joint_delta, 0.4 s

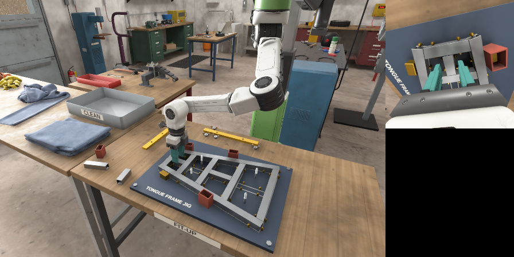R joints -21 72 115 109 116 74 -6, 735 -227 58, 0 0 -100, -100 0 0, 40. Torso joints 539. Base. Camera 1394 214 658, -76 -42 -50, -48 88 -1

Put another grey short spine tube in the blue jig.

R490542462551455534487500 B500500500
